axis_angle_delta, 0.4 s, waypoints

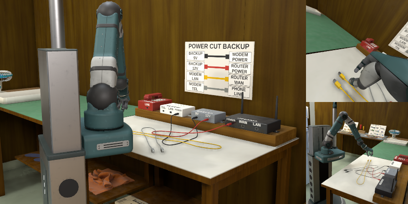R 279 479 90, -13 29 -95, 72 68 11, 11, tips 15 28 124, 15 65 125, 6 43 74. Base. Camera -275 -1181 453, 40 90 -17, 91 -41 -1

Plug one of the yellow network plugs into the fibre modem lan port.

position: -1.2 1.0 -2.2; rotation: 0.53 0.61 -0.59 11.1; thumb: 0.1 0.0 0.1; index: 0.0 0.1 0.0; middle: 0.0 0.0 0.0
base: 0.0 0.0 0.0
